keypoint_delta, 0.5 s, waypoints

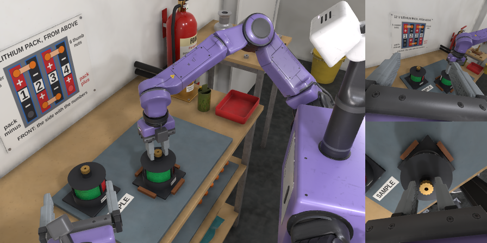R -73 714 738, 0 100 0, 89 0 45, 34. L -180 484 387, -28 7 96, 96 0 28, 94. Base. Camera 849, 0 63 78, 100 0 0

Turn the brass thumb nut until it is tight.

R500499500551501470448501529 L500500500 B500500500
